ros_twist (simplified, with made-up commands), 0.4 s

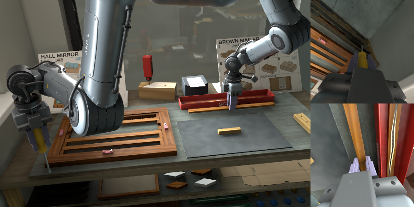R 103 -458 44, 0 0 -100, 64 -77 0, 23. L 402 291 188, 0 0 -100, 36 93 0, 27. Base. Camera -311 632 671, 54 -70 -47, -81 -59 -6

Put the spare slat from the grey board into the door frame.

right_twist: {linear: {x: 0.095, y: 0.107, z: 0.082}, angular: {x: 0.00, y: 0.00, z: 0.00}}
right_gripper: {position: 0.001}
left_twist: {linear: {x: 0.000, y: 0.000, z: 0.000}, angular: {x: 0.00, y: 0.00, z: 0.00}}
left_gripper: {position: 0.000}
cmd_vel: {linear: {x: 0.000, y: 0.000}, angular: {z: 0.000}}
